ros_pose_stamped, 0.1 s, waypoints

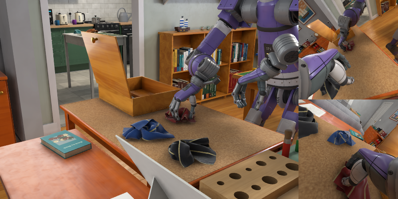R 502 -49 804, 0 1 -100, 94 -33 0, 40, tips 15 19 125, 21 74 125, 4 74 125, -13 75 121. L 457 230 923, 0 0 -100, -18 98 0, 31, tips 15 -24 125, 21 -70 125, 4 -70 125, -13 -70 122. Base. Camera 1264 825 1239, -53 -79 -30, -83 56 -1
right_pose: {position: {x: 0.5019, y: -0.0487, z: 0.8041}, orientation: {x: -0.816, y: -0.578, z: -0.003, w: 0.001}}
right_gripper: {position: 0.0399}
right_thumb: {thumb_x: 0.0154, thumb_y: 0.0192, thumb_z: 0.1247}
right_index: {index_x: 0.0210, index_y: 0.0742, index_z: 0.1252}
right_middle: {middle_x: 0.0044, middle_y: 0.0741, middle_z: 0.1251}
right_ring: {ring_x: -0.0129, ring_y: 0.0755, ring_z: 0.1213}
left_pose: {position: {x: 0.4566, y: 0.2303, z: 0.9234}, orientation: {x: 0.090, y: -0.996, z: -0.002, w: 0.001}}
left_gripper: {position: 0.0314}
left_thumb: {thumb_x: 0.0150, thumb_y: -0.0235, thumb_z: 0.1246}
left_index: {index_x: 0.0211, index_y: -0.0698, index_z: 0.1255}
left_middle: {middle_x: 0.0041, middle_y: -0.0701, middle_z: 0.1255}
left_ring: {ring_x: -0.0126, ring_y: -0.0702, ring_z: 0.1216}
base: {forward: 0.0000, left: 0.0000, turn_left: 0.000}

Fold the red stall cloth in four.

right_gripper: {position: 0.0290}
right_thumb: {thumb_x: 0.0154, thumb_y: 0.0254, thumb_z: 0.1247}
right_index: {index_x: 0.0210, index_y: 0.0686, index_z: 0.1252}
right_middle: {middle_x: 0.0044, middle_y: 0.0673, middle_z: 0.1251}
right_ring: {ring_x: -0.0129, ring_y: 0.0687, ring_z: 0.1213}
left_pose: {position: {x: 0.4568, y: 0.2296, z: 0.9230}, orientation: {x: 0.089, y: -0.996, z: 0.003, w: 0.000}}
left_gripper: {position: 0.0323}
left_thumb: {thumb_x: 0.0150, thumb_y: -0.0236, thumb_z: 0.1246}
left_index: {index_x: 0.0211, index_y: -0.0700, index_z: 0.1255}
left_middle: {middle_x: 0.0041, middle_y: -0.0703, middle_z: 0.1256}
left_ring: {ring_x: -0.0125, ring_y: -0.0703, ring_z: 0.1215}
base: {forward: -0.0002, left: 0.0004, turn_left: 0.000}
